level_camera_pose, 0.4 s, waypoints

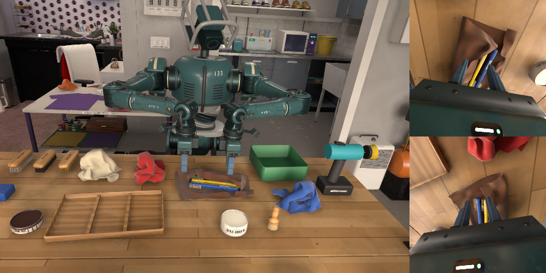R -43 520 857, -1 100 0, -2 0 100, 34. L 120 530 876, 0 100 -1, 3 -1 -100, 44. Base. Camera 604, 2 43 90, 100 -6 0
R489630464499600500498500600034 L530633469500600499503499400044 B500500500

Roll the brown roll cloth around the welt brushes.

L530636471500600500503500400044
